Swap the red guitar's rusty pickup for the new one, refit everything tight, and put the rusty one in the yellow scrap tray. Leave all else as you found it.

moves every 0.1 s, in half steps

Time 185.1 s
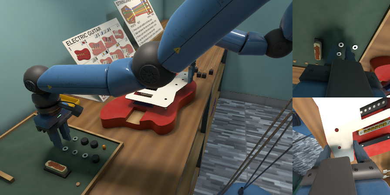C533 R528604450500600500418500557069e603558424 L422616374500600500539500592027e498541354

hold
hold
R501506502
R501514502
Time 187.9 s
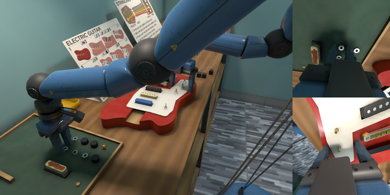C533 R528614450500600500418500557078e604558424 L422622374500600500539500592027e495539354

hold
hold
L500500500
L500502500500500500473
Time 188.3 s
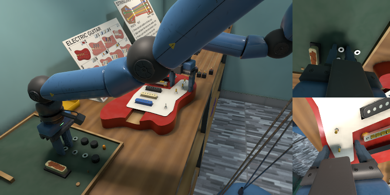C533 R528614450500600500418500557078e603558424 L422623374500600500539500592027e495538354

L500500500
hold
hold
hold
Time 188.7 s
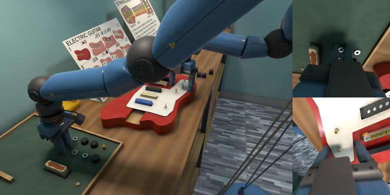C533 R528614450500600500418500557078e603558424 L422624374500600500539500592016e495538354

hold
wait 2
R502490499 L500488500
R502476499 L500472500
R500462500 L505450502500494500500
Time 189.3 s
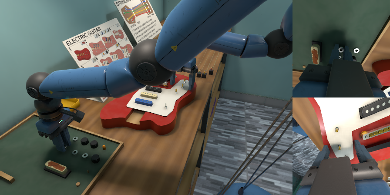C533 R528612450500600500418500557078e604558424 L422621374500600500539500592016e496539354

R505454502500500500482 L515428505500486500500
R532456515500506500500 L537416515500468500500
R562462531500514500500 L559416528499450498500
R587474544500530500500 L585432539499432498500
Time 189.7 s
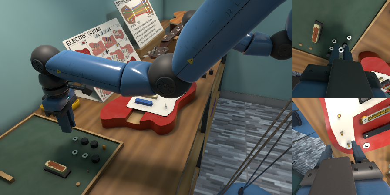C533 R537601455499600500423499564060e608560424 L431602378499600500510500599016e506547354

R606486552500550500500 L601452547501418497500
R613496555499564498500 L612476551501414497500
R612500556499572498500 L614492552499414498500
R612500556501576497500 L614500552499412498500
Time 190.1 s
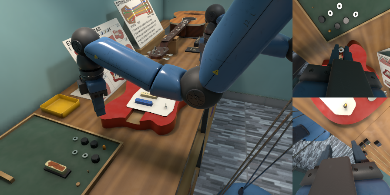C533 R562600467499600500463500593060e622563422 L456597389499600499448500585016e523556354

R612500556502576499500 L614500552502412499500
R612502556500576500500 L614502552502412499500
R613502555499576498500 L615502554501412497500
R612500556501576497500 L614502553501414497500
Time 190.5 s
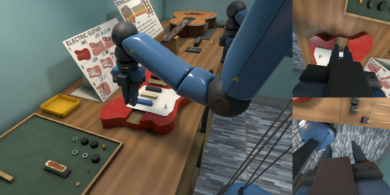C533 R586600479499600500520501598060e630563417 L481597401500600500406500535016e538561352

R609500555501574497500 L612504551499416498500
R604502553501572497500 L607506551499420498500
R601502552501568497500 L602506549502424499500
R582500542501552497500 L580510536502442499500
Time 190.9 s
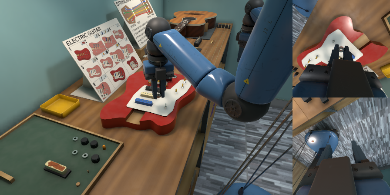C533 R609600490499600500566501575060e632563416 L504598411499600500403499478016e548562349

R555500529499536498500 L550514523501464497500
R528500515500520500500 L524512512501480497500
R509500505502506499500
hold
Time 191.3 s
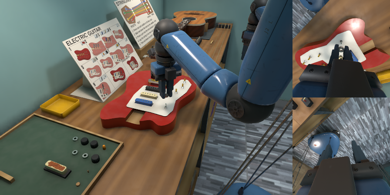C533 R614601493499600500575500567060e632563418 L508600413500600500406500465016e549563348

hold
L503520501
L503538501
L500536500
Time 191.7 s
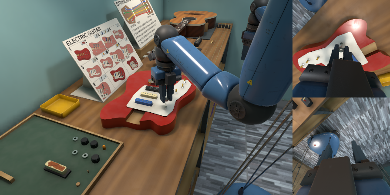C533 R614601493500600500574500567060e632563418 L508605413501600500406500466016e550563348

L498528501501500502500
L500524500
L500522500
L500522500
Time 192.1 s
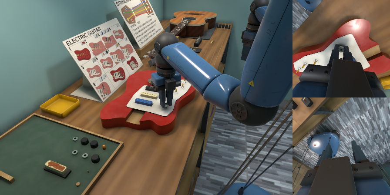C533 R614601493500600500574500567060e632563418 L508611414500600500406500466016e551563347

L500518500
L500510500
hold
R500500500 L500502500
hold
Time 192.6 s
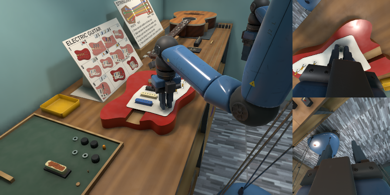C533 R614601493500600500574500567060e632563418 L508612413500600500406500466016e551563346

L500502500500508500500
L500502500500546500500
L500502500500588500500
L500502500500606500500
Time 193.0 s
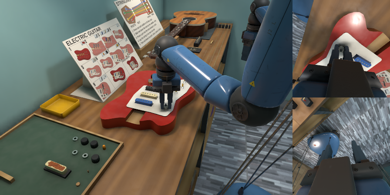C533 R614601493500600500574500567060e632563418 L508612413500600500400500510016e551563346

L500502500500610500500
L500502500500610500500
L500502500500610500500
L500502500500610500500
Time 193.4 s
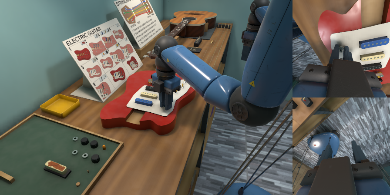C533 R614601493500600500574500567060e632563418 L508612413500600500432500574016e551563346

L500502500500610500500
L500502500500610500500
L500502500500610500500
L500502500500610500500
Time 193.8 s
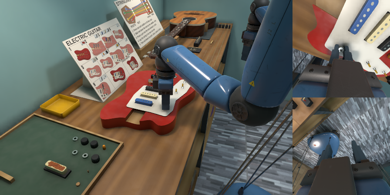C533 R614601493500600500574500567060e632563418 L508612413500600500509500600016e551563347

L500502500500610500500
L500502500500612500500
L500502500500612500500
L500502500500610500500
